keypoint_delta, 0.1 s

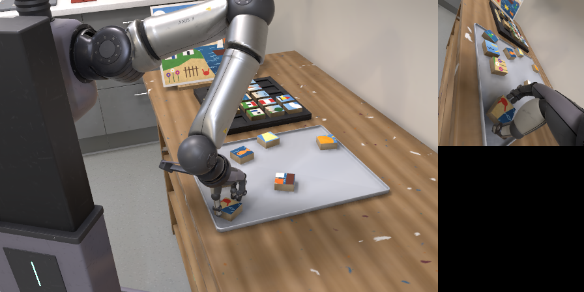R -12 581 750, 0 100 0, 59 0 81, 51, tips 12 8 105, 20 71 105, 6 71 105, -8 34 55. Base. Camera 610, -3 51 86, 100 5 0

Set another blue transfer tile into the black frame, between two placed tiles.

R501503500496501496501501503t500500500i500500500m500500500r499500500
